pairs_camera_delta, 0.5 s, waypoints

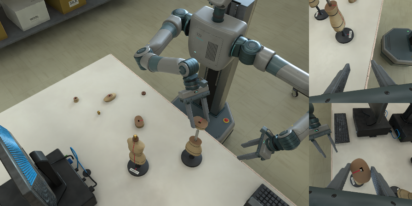R 207 88 1216, 24 93 29, -91 32 -27, 63. L 443 245 1351, -51 33 80, 44 -69 57, 67. Base. Camera 2048, 0 -64 -77

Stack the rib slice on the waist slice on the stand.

R: position x=-1 y=+42 z=+45 rotation rx=-0.2 ry=+0.0 rz=+0.1 grip=-16 | L: position x=+0 y=+0 z=+0 rotation rx=-0.1 ry=+0.0 rz=+0.0 | base forward=+0 left=+0 turn_left=+0.0
